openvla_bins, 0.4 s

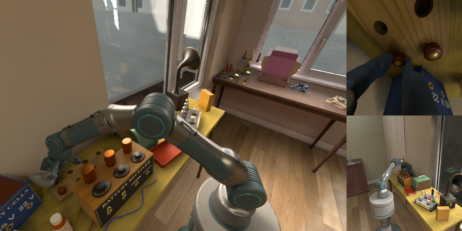R -517 287 655, -48 79 38, 30 56 -77, 27. Base. Camera 1645, 9 -82 -56

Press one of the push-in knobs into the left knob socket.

128 119 122 128 128 128 1 128 128 128
